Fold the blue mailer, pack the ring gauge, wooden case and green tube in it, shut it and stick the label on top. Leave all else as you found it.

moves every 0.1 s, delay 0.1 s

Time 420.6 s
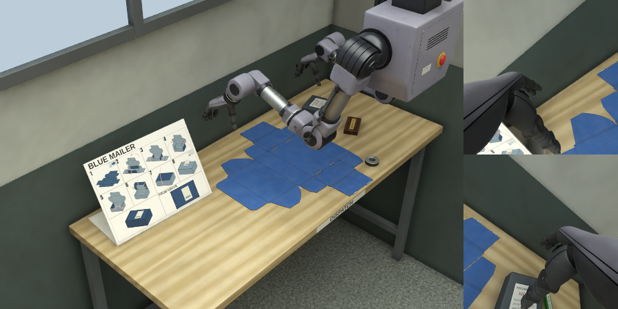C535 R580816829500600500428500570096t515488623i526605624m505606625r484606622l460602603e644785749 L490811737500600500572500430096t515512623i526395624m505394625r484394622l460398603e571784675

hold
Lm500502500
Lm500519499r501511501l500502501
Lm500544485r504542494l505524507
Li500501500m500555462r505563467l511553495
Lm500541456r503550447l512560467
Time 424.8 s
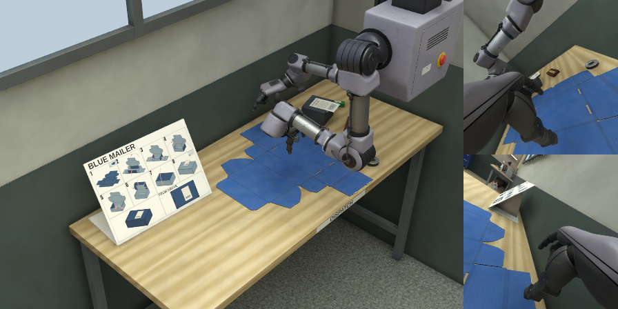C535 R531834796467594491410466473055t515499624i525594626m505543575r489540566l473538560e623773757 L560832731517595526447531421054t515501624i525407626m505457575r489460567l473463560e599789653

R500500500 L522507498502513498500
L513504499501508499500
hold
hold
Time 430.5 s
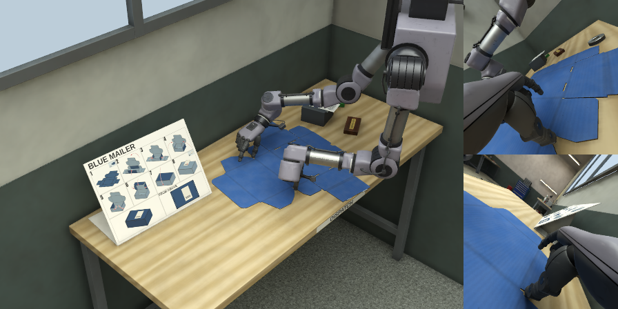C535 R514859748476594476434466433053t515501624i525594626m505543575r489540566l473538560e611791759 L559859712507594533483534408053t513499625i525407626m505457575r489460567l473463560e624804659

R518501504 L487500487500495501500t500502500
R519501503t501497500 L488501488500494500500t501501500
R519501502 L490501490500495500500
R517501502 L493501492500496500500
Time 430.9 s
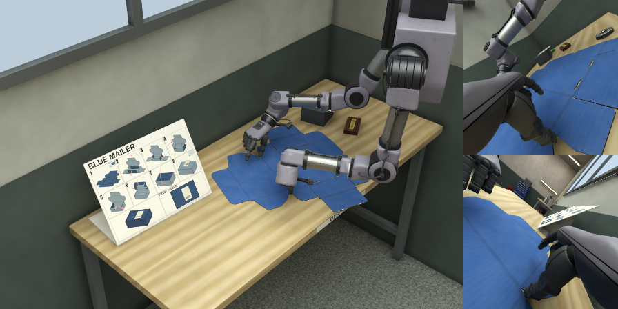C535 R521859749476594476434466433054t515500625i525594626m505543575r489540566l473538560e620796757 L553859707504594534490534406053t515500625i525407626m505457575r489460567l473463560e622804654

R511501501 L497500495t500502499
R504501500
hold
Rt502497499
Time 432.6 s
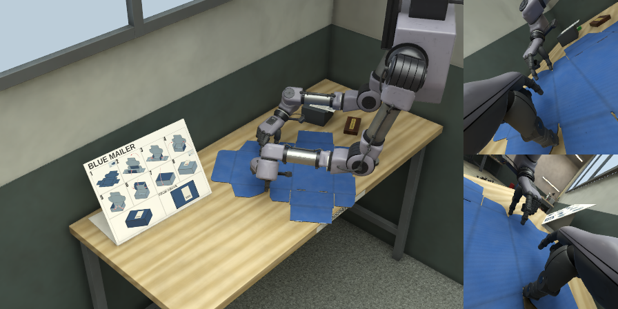C535 R534859760479595479432470433053t517501625i525594626m505543575r489540566l473538560e631800762 L527860714497595530510530405057t516503624i525407626m505457575r489460567l473463560e604800662

R506502508t498495499 L470501519499494501500t496496500
R508503503501498499500t499494499 L473501515500494501500
R509503498 L478502511500495500500t497496500
R509503495t500494499 L481501508499495500500t499497500
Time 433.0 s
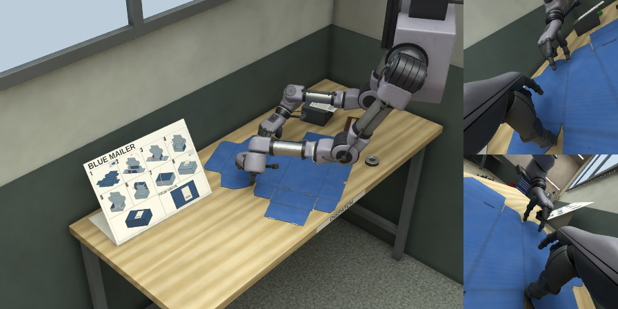C535 R536859763480596481432472432053t514500625i525594626m505543575r489540566l473538560e633801763 L512860723494596528520528406055t514501624i525407626m505457575r489460567l473463560e590794670

R507503495500500500500t501495499 L485501506
R505503494 L488501504500497501500
R504502495t503496499 L494501502t499498500
Rt503498500 L499501501
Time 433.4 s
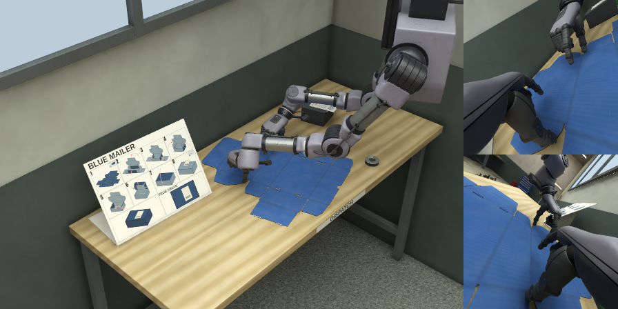C535 R538859761480596481433473431057t512496624i525594626m505543575r489540566l473538560e635801761 L506860726493596526525527407053t514500624i525407626m505457575r489460567l473463560e586791673

Rt504500500 Lt499499501
Lt500499501
R500501500t502502500i500499500 L501500499t500498501i500501500
R501495501t501507501i499496500 L500493498t501501500i500505499
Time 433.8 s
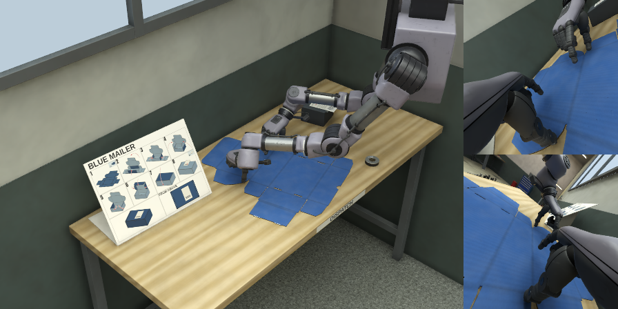C535 R539859761481596481433473431058t514496624i525594626m505543575r489540566l473538560e635801761 L506860726493596526525527407054t514501625i525407626m505457575r489460567l473463560e586791673

R501486502t501510497i500492495 L499485497i500508494
R504476505500500500500t500512491i499490490 L498476494i499510490
R506472508t500512487i499490487 L499473489i499509487
R506483512500497500500t500509489i500494492 L502483482500503499500t500498500i500504497
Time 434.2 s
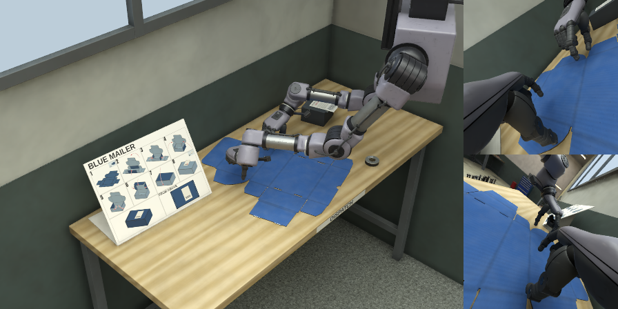C535 R540852763481596481432473431039t515509618i524582619m505543575r489540566l473538560e638802762 L505852724492596526525528407049t515501625i524418618m505457575r489460567l473463560e589793671

R503496517500493499500t500505499i500496499m500500499r500500499l500500499 L505495475500506499500t500486500i499506502m500500498r500500498l500500498
R498503522500490499500t500499499i500500499r500501500 L508503467500510500500t500498500i500501497m500500499r500500499l500500499
R496506525500487500500t500501497i500498496 L512506460500514500500t500498498i500502493
R495508526500485500500t501506498i500495498m500500499r500500499l500500499 L515509456499516500500t500499494m500500501r500500501l500500501
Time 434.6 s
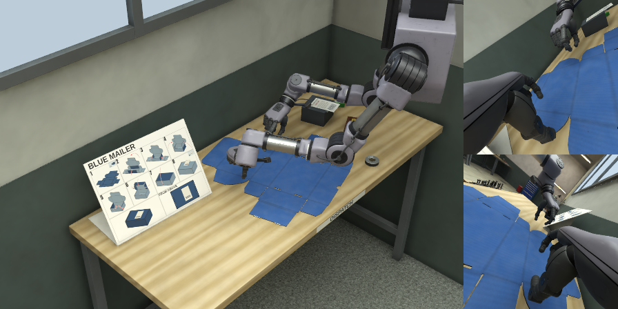C535 R541850771484596479440474424031t515514612i524578613m505543574r489540566l473538559e634800773 L508850712495596527515527405040t515495625i524423613m505456573r489460565l473463559e588794661

R494510525501485499500t500500499i500501499m500500501r500499500l500500501 L515511457499516499500t500493489i500500498
R494509520501488500500t499500500i500500499m500500501l500500501 L512510466500514499500t500491486
R495507515500491500500t500506498i500494497m500500498r500500499l500500499 L509508475500511500500t500490493i500504499
R498504508t500499498i500501499m500501500r500501500l500499500 L505505487t500490502i499510497m500500497r500500497l500500498
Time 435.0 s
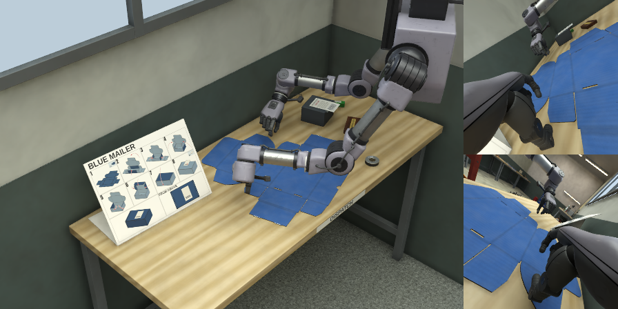C535 R539854779488597477455474414029t516516610i524576611m505543574r489540566l473538560e624795780 L513854696501596526495526404033t515488614i524423610m505457574r489460566l473463560e586793652

R500501503t500499499i500502500m500500501l500500501 L502502496t500500498i500499500m500499500r500501500l500500499
Rt500496499m500500501r500500501l500500501 Lt500501496i500496501m500500501r500500501l500500501
L500500500t500503496l500500501
Lt500501498 B500501499
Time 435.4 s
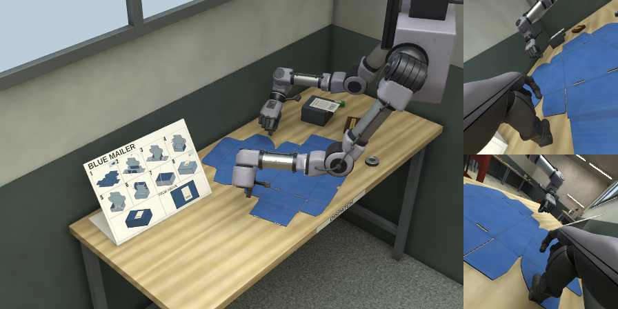C535 R539855782489597477459474413028t515517609i524576610m505544574r489540566l473537560e621793782 L515855693502597526491526404027t515483611i523425609m505456574r489460566l473463559e585793650

B497508489
B492520472
B487533455
B485540445
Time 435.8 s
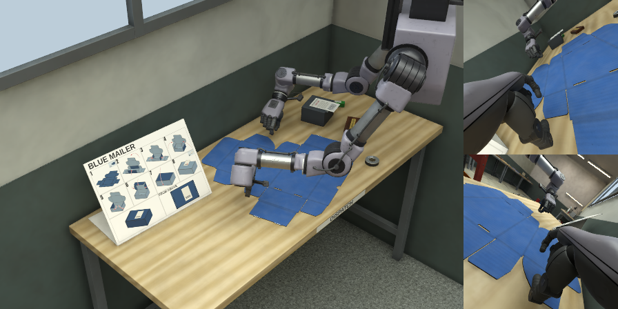C535 R542854782488597477455474414029t516516608i524576610m505544574r489540566l473537560e624793779 L514855695503596526487526404028t515484609i524424609m505456575r489460567l473463559e583793649

B484542443
B486537448
B490527462
B495512482
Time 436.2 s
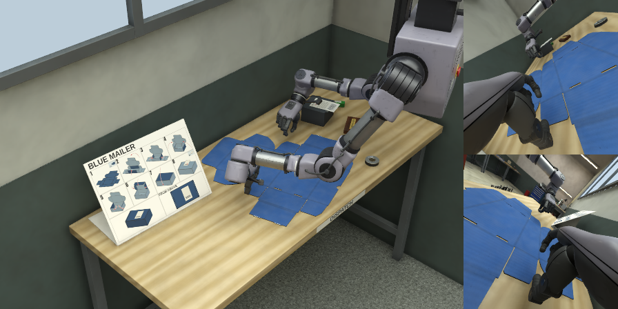C535 R559855779484597479441474424029t516516608i524576610m505544574r489540566l473537560e640793762 L516855698508597525471526408028t515484609i524424609m505456575r489460567l473463559e575793641

hold
hold
hold
hold
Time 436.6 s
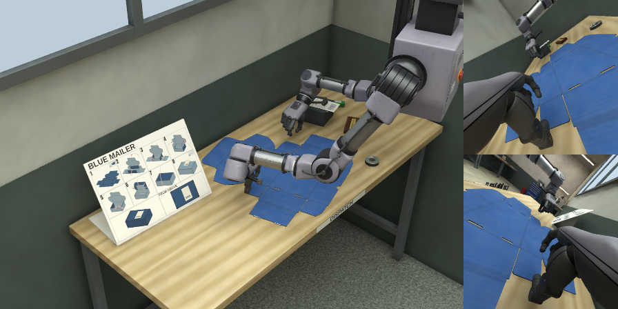C535 R561855780484597480439474425029t516516608i524576610m505544574r489540566l473537560e641793762 L517855699508597525469526409028t515484609i524424609m505456575r489460567l473463559e575793641

hold
hold
R499512498 L500513501
R498525496 L501525501
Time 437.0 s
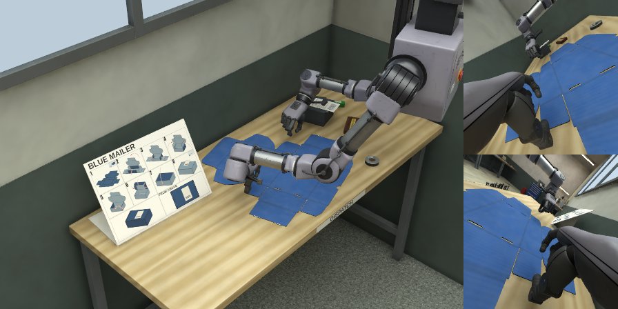C535 R561857780484597480439474425029t516516608i524576610m505544574r489540566l473537560e640793762 L516857699508597525469526409028t515484609i524424609m505456575r489460567l473463559e574793642

R498527495 L502526502
R498522496 L502522503
R499512497 L501512503
L500504501
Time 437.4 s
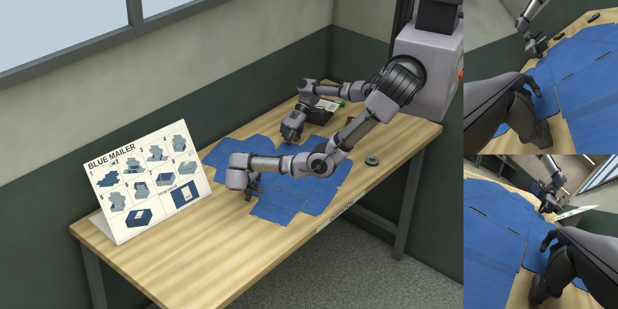C535 R560865778484597480439474425029t516516608i524576610m505544574r489540566l473537560e635790762 L517865700508597525469526409028t516483608i524424609m505456575r489460567l473463559e571790646

hold
L502502500
R501501499t500500501 L503502501
R498501495 L505501506t499501501
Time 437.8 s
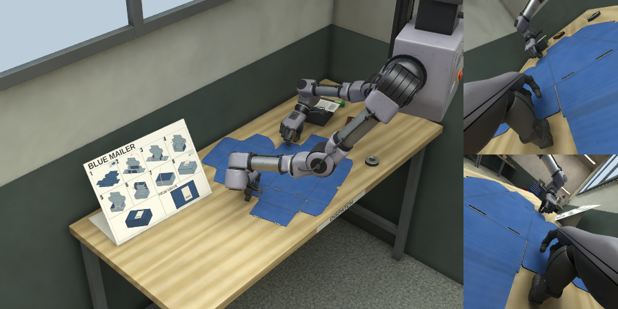C535 R560866778484597480439474425029t515516608i524576610m505544574r489540566l473537560e635791762 L517866700507597524469525408028t516483608i524424609m505456575r489460567l473463559e571790646

R496499491499501501500 L506499510502499499500
R496492493495505504500 L504493508506495498500t499501501
R497485496491508507500t500501500 L502485504511492497500
R498479495488506510500 L503479505515494496500
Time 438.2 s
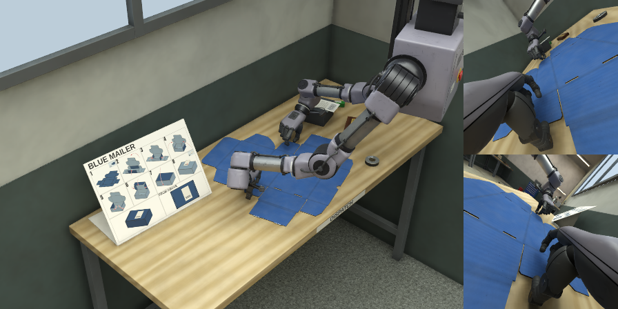C535 R558862776478594476436467430032t514513610i524576610m505544574r489540566l473537560e639793761 L518862703508594532475533409031t514487610i524424609m505456575r489460567l473463559e574793643

R496476492488503511500t501504499 L504476507516497496500t501497499
R494475488490501508500t502505498 L506475512513499497500t502495498
R492477483493500505500t502506498 L509476517509500498500t503495498
R489480478496500503500 L512479522t503494499
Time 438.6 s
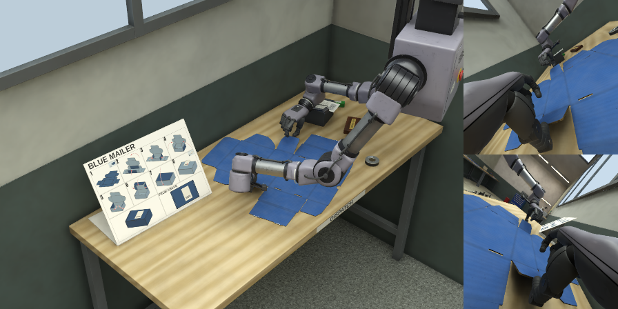C535 R556851773467588466439452436030t515515608i524576610m505544574r489540566l473537560e645795761 L519852706510588547479548415030t515485608i524424609m505456575r489460567l473463559e577794637

R487483474t502504500 L515483526
R486488472 L516489528
R486492472 L516493528
R489499475t500500501 L515500524t500501501
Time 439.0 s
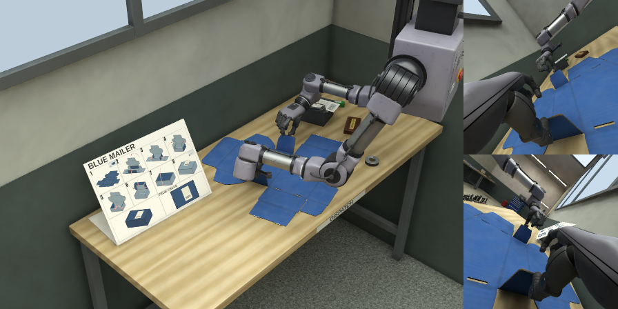C535 R551846763466587465440451437026t517519608i524576610m505544574r489540566l473537560e645797755 L524846715511587548479549416025t517480607i524424609m505456575r489460567l473463559e582796641

R491505479t500499501 L512506520
R492513482t499498501 L510513517t499503501
R491518483t499497501 L509517517t499503501
R491521484t499497500 L509520517
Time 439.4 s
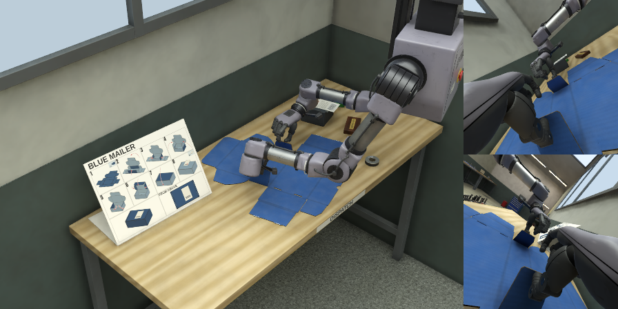C535 R546850754466587464440450437027t516518608i524576610m505544574r489540566l473537560e640797748 L530850725511587549479550416027t516483608i524424609m505456575r489460567l473463559e586797649

R492522486 L507522514t500502500
R495522490501500499500t500498500 L506522510498500500500
R497520494503500498500 L503520506497500501500
R498515496 L502515504497500501500
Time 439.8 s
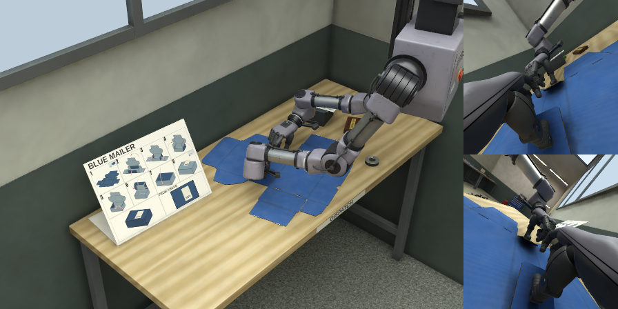C535 R543859749467588465439452437029t516516608i524576610m505544574r489540566l473537560e634795747 L532859729511588547479548415029t516484608i524424609m505456575r489460567l473463559e584795654

hold
R502489504 L499490496500500500500
R505475509 L496476491
R508475512 L494475487
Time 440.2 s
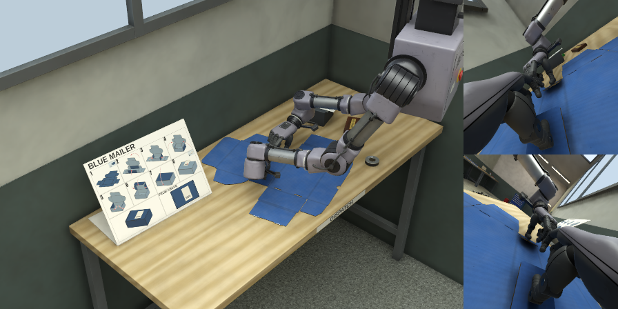C535 R544857750467588466439453436029t516516608i524576610m505544574r489540566l473537560e635795746 L532858729511588546479547414029t516484608i524424609m505456575r489460567l473463559e584795654

R508482515 L492481485
R508488518 L490488483
R509493519 L490493481t500499500
R510497519t500501500 L490497481
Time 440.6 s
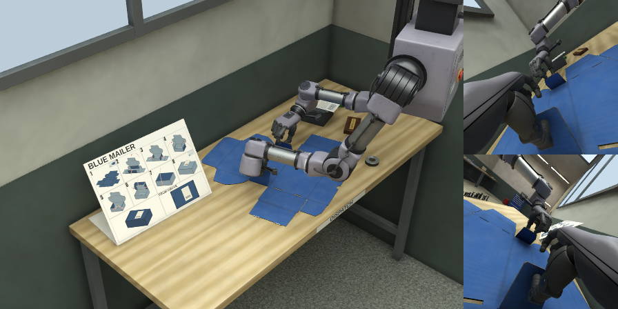C535 R548850758467588466439453436029t516516608i524576610m505544574r489540566l473537560e641797750 L527850721510588546479547414029t516484608i524424609m505456575r489460567l473463559e585797647

R511500519 L491500481
R510502520 L490502481
R509504518 L490504482
R506503511 L493503488
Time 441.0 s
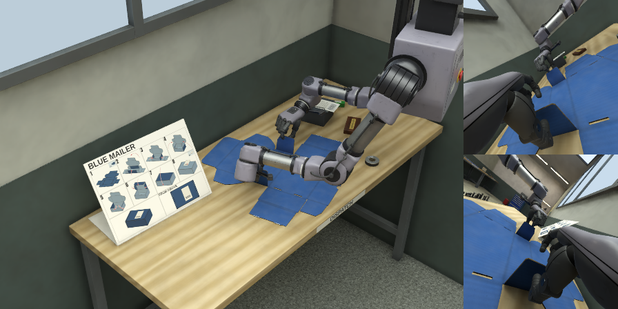C535 R553851766467588466439453436029t516516608i524576610m505544574r489540566l473537560e644796756 L523851713511588546479547414028t516484608i524424609m505456575r489460567l473463559e581796642

R502501504 L498501496
hold
hold
hold
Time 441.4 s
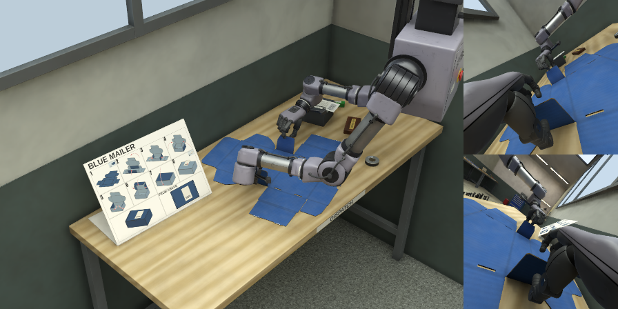C535 R553851767467588466439453436029t516516608i524576610m505544574r489540566l473537560e644796757 L523851712511588546479547414028t516484608i524424609m505456575r489460567l473463559e580796641

hold
R507498507502498498500 L498498490497502501500
R516497515505496496500 L497496479494505501500
R527496517507495494500 L502496469491506502500
R536496513507495493500 L511497464490506503500
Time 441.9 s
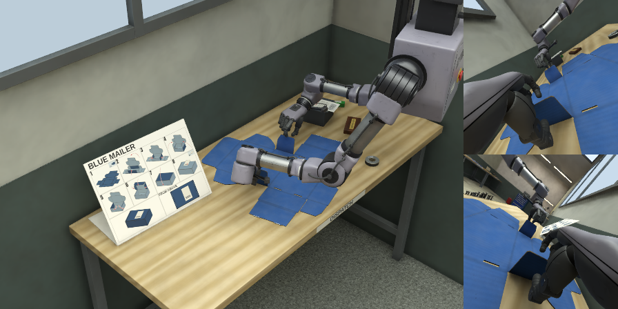C535 R557850770471590468440457433029t516517608i524576610m505544574r489540566l473537560e645796758 L522850707511590542476543413028t516484608i524424609m505456575r489460567l473463559e580795639

R543499500506496494500 L526500465492504502500
R546502488505498496500 L536501470494501501500
R546504480503500497500 L542503473496500501500
R545504480502500498500 L542504475497500501500
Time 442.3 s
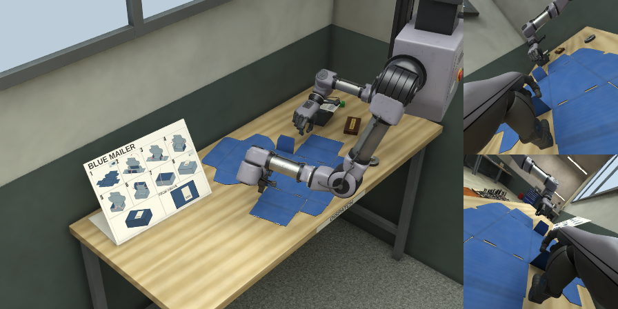C535 R574849771480595476440469426029t516517608i524576610m505544574r489540566l473537560e660800756 L531850692510595530469531410028t516484608i524424609m505456575r489460567l473463559e590800628

R543504480502500498500 L541505477497500500500
R543505479502500498500 L541505477498500500500
R543508478 L542507477499501500500
R541511479 L540510478499501500500
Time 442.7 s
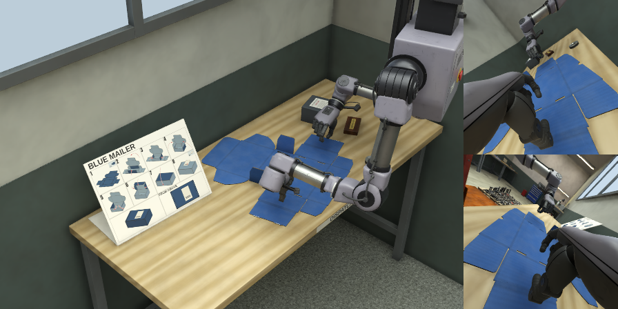C535 R596852760483596480439474425029t516517608i524576610m505544574r489540566l473537560e686801747 L551852680508596526469527409028t516484608i524424609m505456575r489460567l473463559e610801611

R535520480 L536520483499500500500
R527529482 L530529489
R513528488501500500500 L517529496
R502521494 L506521503
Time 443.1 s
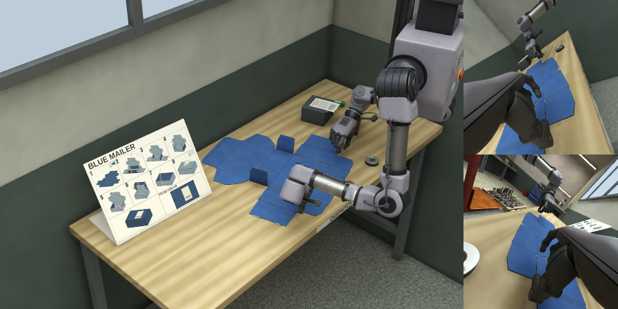C535 R609861752483596479439474425029t516517608i524576610m505544574r489540566l473537560e695800741 L566862673508597525469526409028t516484608i524424609m505456575r489460567l473463559e621800607

R495511493 L503511508
R494503491499500500500 L504502511501499500500
R495493493495504503500 L504493507505495499500
R496485497491509507500 L501485505511492497500
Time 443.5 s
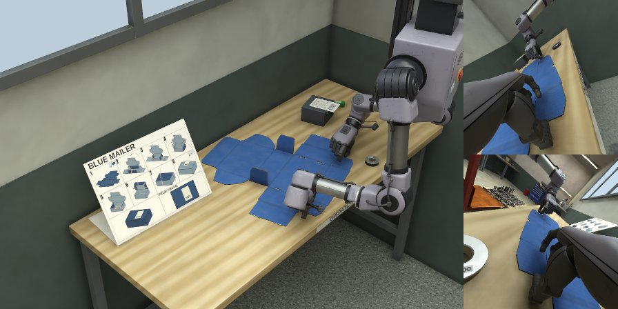C535 R608865749483596479439473426031t515515609i524576610m505544574r489540566l473537560e694800738 L567865676508596526470527409030t515485609i524424609m505456575r489460567l473463559e623800609

R497479496488507510500 L502479505515494496500
R496476492488503511500 L504476507516497496500
R494475489490501509500t502505498 L506475512513499496500t502495498
R492477484493501505500t502506498 L508477516508499497500t502494498
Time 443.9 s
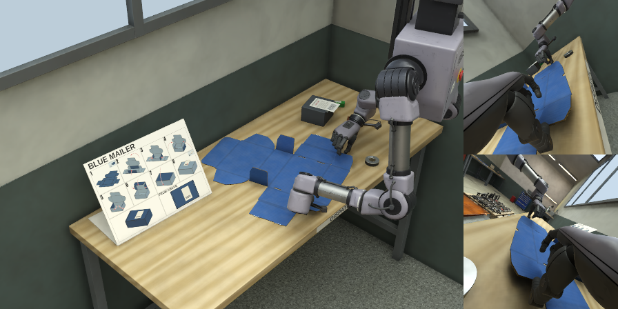C535 R607856748468589468438455435033t514513609i524576610m505544574r489540566l473537560e701797744 L568856677510589544478545413032t514487609i524424609m505456575r489460567l473463559e621797600

R488480479t503506499 L511480522505499498500t502494499
R486483475t502505499 L513483526t502495499
R486488472 L514488529
R486492472499500501500t501501500 L515493528
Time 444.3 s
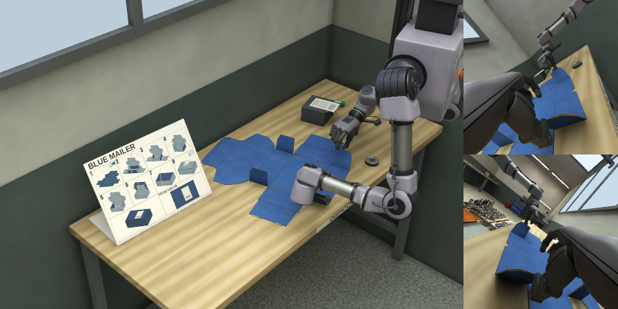C535 R602847741466587465439451437027t516518607i524576610m505544574r489540566l473537560e700798739 L571847684511587548479549415026t515481607i524424609m505456575r489460567l473463559e626798603

R487498475t500499501 L513499525t501501501
R490505481 L510505519t500502501
R491513483t499498501 L509512517t500503502
R492518484t499497502 L509518516t499504502
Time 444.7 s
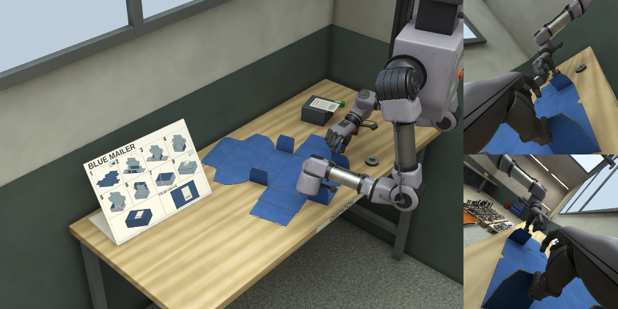C535 R597846731465587465440451438025t517520607i524576610m505544574r489540566l473537560e693801725 L577847695512587548479550416024t517480607i524424609m505456575r489460567l473463559e633801616

R492521485t500497501 L508521516t499503501
R493522486 L507522514
R495521490501500499500t500498500 L505521510498500501500t500502500
R497519494502500498500 L503519506497500501500
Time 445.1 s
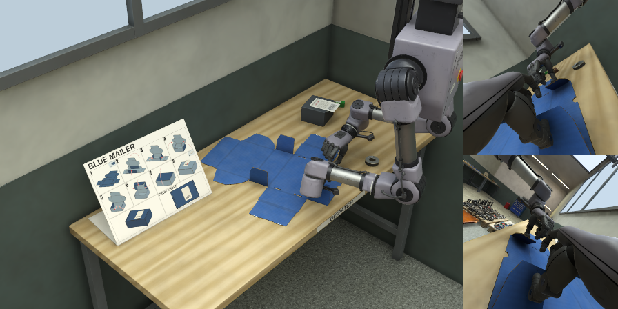C535 R593856723465587464440450438028t516517608i524576610m505544574r489540566l473537560e686801717 L581857702512587548479550416028t516483609i524424609m505456575r489460567l473463559e636802628

R498514497502500498500 L502514504497500501500
L501507501
R502490503t499499501 L498490496500500500500t499501500
R505475508 L496476491
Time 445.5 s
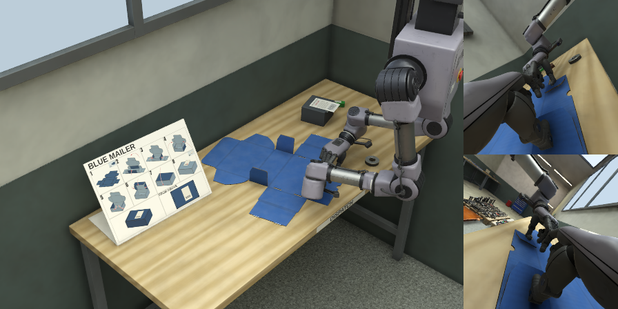C535 R592861722468588466438453437029t516516608i524576610m505544574r489540566l473537560e684801716 L581861703511588545479547414029t516484608i524424609m505456575r489460567l473463559e637802629

R507474512 L494474487
R508481516 L492481485
R509489518t500501499 L491489483t500499500
R509493519 L490493482
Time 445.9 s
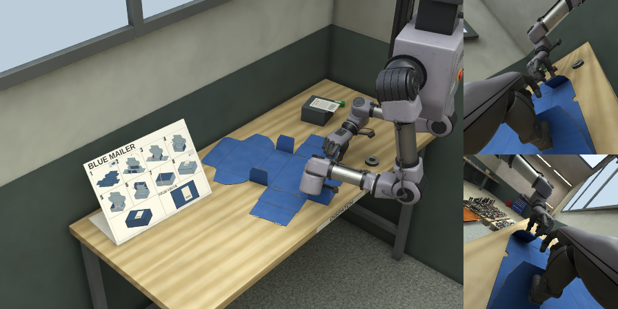C535 R596851728468588466438453437030t515515609i524576610m505544574r489540566l473537560e691801722 L578851697511588546479547414030t515485608i524424609m505456575r489460567l473463559e635801621

R510497519 L490497481
R510500519 L490500481
R510503519 L490503481
R509505518 L490504482
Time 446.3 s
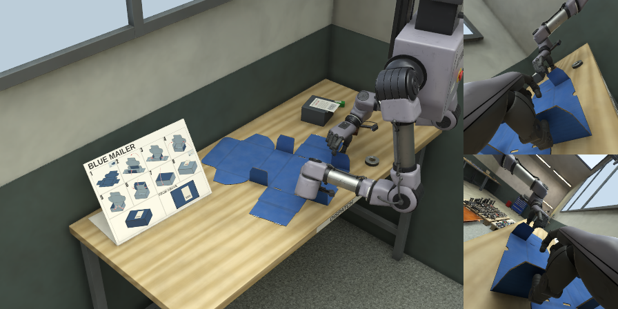C535 R600850736468588466439453437029t515516608i524576610m505544574r489540566l473537560e697800733 L574850689511588546479547414029t515484608i524424609m505456575r489460567l473463559e629800610

R506503511 L493503489
R502501504 L498501496
hold
hold
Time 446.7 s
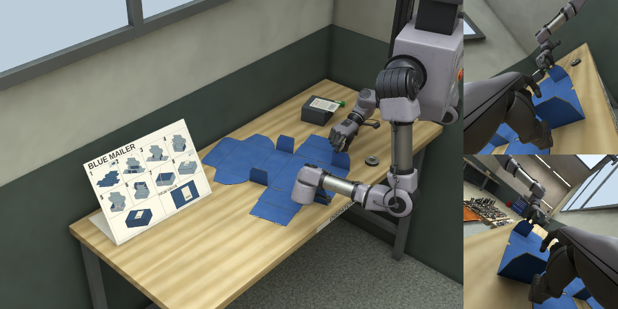C535 R602851740468588466439453437029t515516608i524576610m505544574r489540566l473537560e698799736 L572851685511588546479547414029t515484608i524424609m505456575r489460567l473463559e626799606

R502497511503497498500 L493497492497502501500
R505495523505494496500 L485495482493505502500
R505496537508493494500 L473496475489507503500
R503498546510492492500 L465499472487508504500
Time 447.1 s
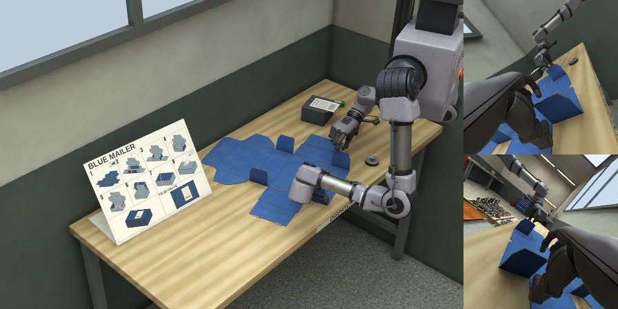C535 R604850747473591469440459431029t515516608i524576610m505544574r489540566l473537560e698798745 L567850680511591539474541413029t515484608i524424609m505456575r489460567l473463559e619798602

R497503551510492492500 L458503474488508504500
R491507551510493493500 L454507478489506504500
R487512549510495493500 L452512483490505504500
R484516546509496494500 L454516486490504504500
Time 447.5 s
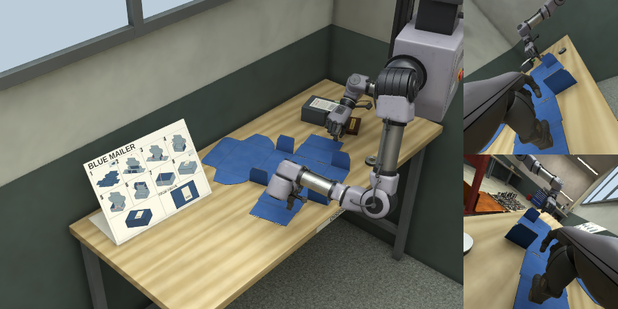C535 R604851767485597479445474421029t515516608i524576610m505544574r489540566l473537560e690798757 L551852670509597524463525410029t515484608i524424609m505456575r489460567l473463559e606798603

R483523541509497494500 L458523490489502504500
R485529535510499494500 L463529493489501504500
R491527518507500496500 L480527497
R496522503 L495522501497500502500
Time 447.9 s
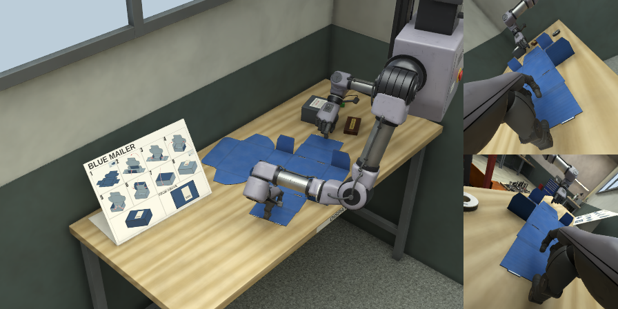C535 R597863787496600493446491416029t515516608i524576610m505544574r489540566l473537560e669798762 L531863665504600508458509409029t515484608i524424609m505456575r489460567l473463559e589798617

R498513492 L505512506
R496505489 L507504510
R496500493 L504501508
R498500497
